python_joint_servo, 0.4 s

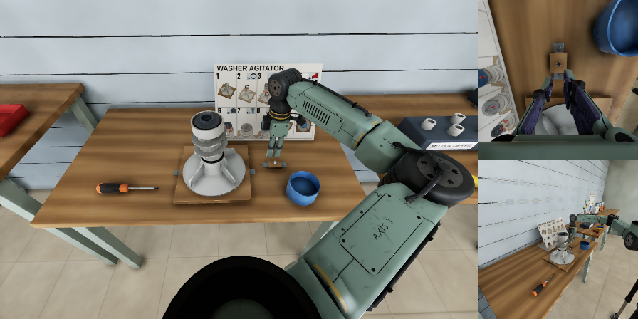R joints 60 94 -88 98 94 -91 -56, 742 -101 90, 0 1 -100, -100 -6 0, 20. Torso joints 601. Base. Head 2 49. Camera 234 2 608, 66 2 -75, 3 -100 0
arm.servo_j([1.050, 1.636, -1.534, 1.704, 1.644, -1.596, -0.971])
arm.gripper.move(0.020)
torso.move(0.601)
base.move(0.000, 0.000, 0.000)
head.move(0.032, 0.850)

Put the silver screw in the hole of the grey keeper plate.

arm.servo_j([1.056, 1.625, -1.541, 1.706, 1.630, -1.588, -0.980])
